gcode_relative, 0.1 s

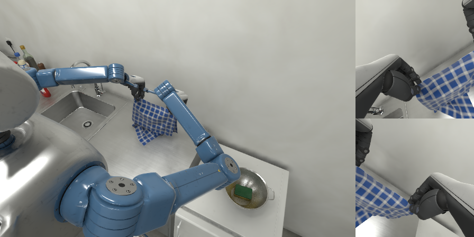R 756 -52 326, 1 0 -100, 100 0 1, 0, tips 19 54 176, 34 68 177, 8 72 177, -15 61 80, -31 59 72. L 763 195 321, 0 0 -100, -100 0 0, 0, tips 21 -55 176, 35 -73 178, 7 -73 178, -15 -61 79, -31 -59 72. Camera -10 -437 1149, 63 29 -72, 45 -89 3

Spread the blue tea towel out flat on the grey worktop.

T1 G91 G1 X1.0 Y0.6 Z0.0
T2 G91 G1 X1.8 Y-1.2 Z-7.1
